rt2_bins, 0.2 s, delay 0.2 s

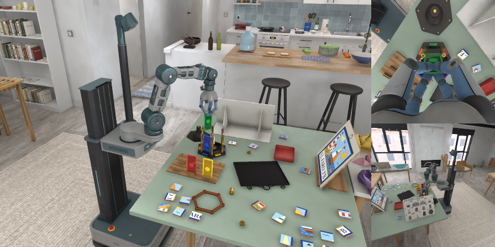R 460 281 1048, -1 1 -100, 100 2 -1, 6, tips 0 -12 156, 12 0 157, 0 13 157, -13 0 157. Base. Camera 950 -1283 1801, -34 82 -45, 92 38 0

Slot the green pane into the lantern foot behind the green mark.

0 128 128 103 128 128 128 255 128 128 128 128 128 128 128 128 128 128 128 128 128 128 128
